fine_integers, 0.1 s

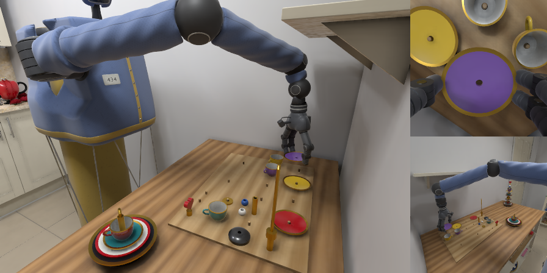R 834 267 92, 9 1 -100, -67 74 -5, 91, tips 0 -57 176, 15 56 178, -15 57 178. Base. Camera 955 -622 475, -50 79 -35, 85 53 -1
83431,26658,9156,-10942,28533,-316,9104,0,-5742,17620,1517,5572,17766,-1517,5651,17796,0,0,0

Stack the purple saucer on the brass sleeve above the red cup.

80280,22830,11024,-10872,28380,-352,7658,0,-4788,17569,1517,4365,17744,-1517,5274,17796,2,6,1
